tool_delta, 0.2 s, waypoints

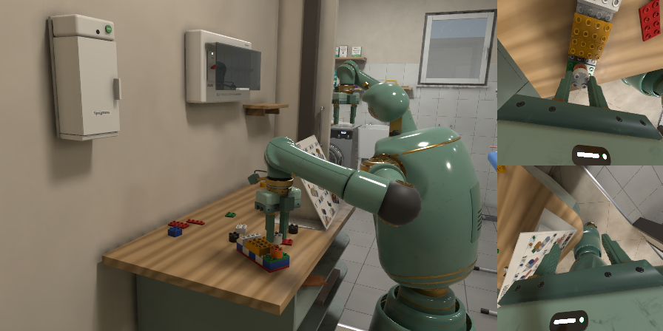R 415 133 1663, 0 100 0, 89 0 45, 77. L 79 368 925, -1 100 0, 83 1 55, 30. Base. Camera 1276, 0 20 98, 100 -2 0

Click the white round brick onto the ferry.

R500500500 L498501505500500501471 B500500500
